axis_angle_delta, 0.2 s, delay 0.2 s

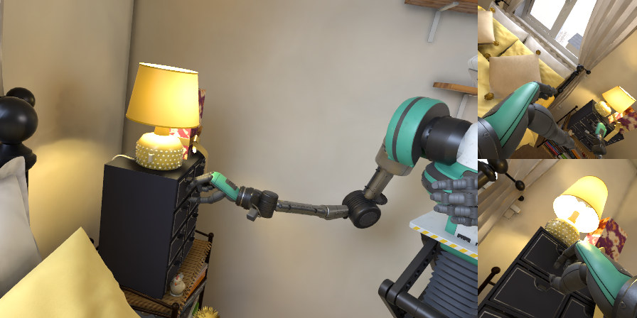R 514 -559 308, 60 -61 -52, 37 -37 85, 6, tips 15 31 124, 16 61 125, 7 43 74, -10 40 66, -21 39 59. L 421 59 570, 4 -94 -33, -100 -5 2, 96, tips 15 12 123, 21 -106 124, 4 -106 125, -13 -107 122, -28 -104 102. Camera 1033 268 701, -61 -75 -26, -79 59 17

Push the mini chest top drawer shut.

right position: 0.4 -0.5 0.0; rotation: 0.18 -0.19 -0.97 0.1; gripper: 1.3; thumb: 0.0 0.0 0.0; index: -0.3 1.5 0.2; middle: 0.0 0.0 -0.1; ring: 0.0 0.0 0.0; little: 0.0 0.0 0.0
left position: 0.1 -0.1 0.0
